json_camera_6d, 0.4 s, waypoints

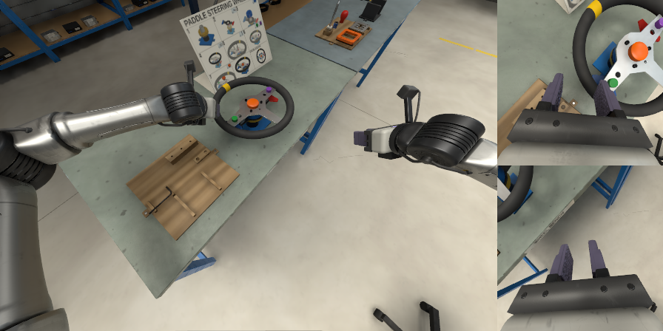R 330 -81 470, -14 -21 97, 98 -19 9, 29. L -134 -183 542, 9 -25 96, 99 12 -6, 53. Base. Head 0 63. Camera 566, 0 -45 -89
{"right": {"position": [0.330, -0.081, 0.470], "rotation": [-0.167, -0.958, -0.233, 0.977, -0.193, 0.094], "gripper": 0.029}, "left": {"position": [-0.134, -0.183, 0.542], "rotation": [0.097, -0.960, -0.263, 0.991, 0.117, -0.061], "gripper": 0.053}, "base": [0.000, 0.000, 0.000], "head": [-0.001, 1.099]}

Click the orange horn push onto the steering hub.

{"right": {"position": [0.330, -0.082, 0.470], "rotation": [-0.167, -0.958, -0.233, 0.977, -0.193, 0.093], "gripper": 0.029}, "left": {"position": [-0.259, -0.116, 0.496], "rotation": [0.137, -0.959, -0.247, 0.984, 0.160, -0.076], "gripper": 0.053}, "base": [0.000, 0.000, 0.000], "head": [-0.001, 1.099]}
